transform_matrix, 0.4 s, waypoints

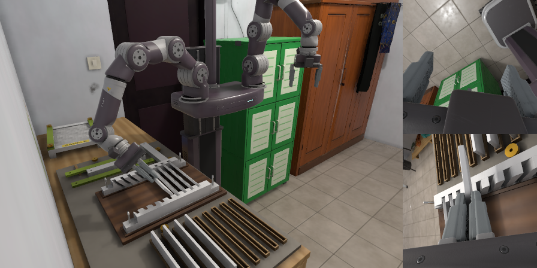R 283 -512 141, 65 45 -61, 0 -81 -59, 7. L 327 209 354, 0 0 -100, -71 -70 0, 94. Base. Camera 948 -782 592, -75 53 -39, 58 81 -2
right matrix: 0.760 -0.002 0.649 0.283 -0.384 -0.808 0.447 -0.512 0.524 -0.589 -0.615 0.141; gripper: 0.007
left matrix: 0.704 -0.711 -0.001 0.327 -0.711 -0.704 -0.003 0.209 0.001 0.003 -1.000 0.354; gripper: 0.094
base: 0.000 0.000 0.000

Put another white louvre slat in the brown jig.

right matrix: 0.766 0.003 0.643 0.254 -0.413 -0.765 0.495 -0.520 0.493 -0.644 -0.585 0.136; gripper: 0.000
left matrix: 0.704 -0.711 0.000 0.326 -0.711 -0.704 -0.002 0.209 0.002 0.001 -1.000 0.354
